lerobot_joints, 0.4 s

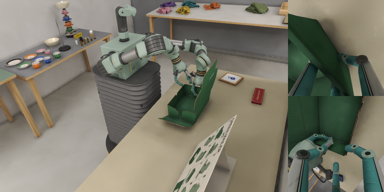R joints 119 -2 -111 115 -118 74 119, 426 93 117, 40 11 -91, -87 37 -34, 55, tips 0 -33 147, 31 17 147, -33 19 146. L joints 79 30 -80 98 -132 109 122, 510 110 24, 0 -10 -99, -1 99 -10, 3, tips 0 14 143, 5 -5 142, -5 -5 141. Torso joints 252. Base. Camera 904 -1035 878, -49 66 -58, 84 54 -8
{"right_j1.pos": 119.1, "right_j2.pos": -1.5, "right_j3.pos": -111.1, "right_j4.pos": 115.0, "right_j5.pos": -118.4, "right_j6.pos": 74.2, "right_j7.pos": 118.7, "right_grip.pos": 39, "right_thumb_x.pos": 0.0, "right_thumb_y.pos": -33.5, "right_thumb_z.pos": 146.8, "right_index_x.pos": 31.0, "right_index_y.pos": 17.5, "right_index_z.pos": 146.7, "right_middle_x.pos": -32.7, "right_middle_y.pos": 19.0, "right_middle_z.pos": 146.2, "left_j1.pos": 79.3, "left_j2.pos": 30.1, "left_j3.pos": -80.4, "left_j4.pos": 97.8, "left_j5.pos": -131.9, "left_j6.pos": 109.3, "left_j7.pos": 122.1, "left_grip.pos": 2, "left_thumb_x.pos": 0.0, "left_thumb_y.pos": 14.4, "left_thumb_z.pos": 143.4, "left_index_x.pos": 4.8, "left_index_y.pos": -5.3, "left_index_z.pos": 141.9, "left_middle_x.pos": -5.2, "left_middle_y.pos": -5.2, "left_middle_z.pos": 141.4, "t1.pos": 251.7, "forward.pos": 0.0, "left.pos": 0.0, "turn_left.pos": 0.0}

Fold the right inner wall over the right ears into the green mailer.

{"right_j1.pos": 119.7, "right_j2.pos": 13.5, "right_j3.pos": -109.4, "right_j4.pos": 119.1, "right_j5.pos": -110.0, "right_j6.pos": 75.0, "right_j7.pos": 120.0, "right_grip.pos": 42, "right_thumb_x.pos": 0.0, "right_thumb_y.pos": -38.0, "right_thumb_z.pos": 146.9, "right_index_x.pos": 32.9, "right_index_y.pos": 18.5, "right_index_z.pos": 146.7, "right_middle_x.pos": -33.3, "right_middle_y.pos": 19.0, "right_middle_z.pos": 146.2, "left_j1.pos": 79.0, "left_j2.pos": 30.3, "left_j3.pos": -80.2, "left_j4.pos": 97.9, "left_j5.pos": -131.9, "left_j6.pos": 109.0, "left_j7.pos": 122.1, "left_grip.pos": 11, "left_thumb_x.pos": 0.0, "left_thumb_y.pos": -6.9, "left_thumb_z.pos": 131.2, "left_index_x.pos": -18.1, "left_index_y.pos": 10.5, "left_index_z.pos": 121.7, "left_middle_x.pos": 16.1, "left_middle_y.pos": 9.3, "left_middle_z.pos": 123.1, "t1.pos": 252.9, "forward.pos": -0.3, "left.pos": 0.1, "turn_left.pos": 0.0}
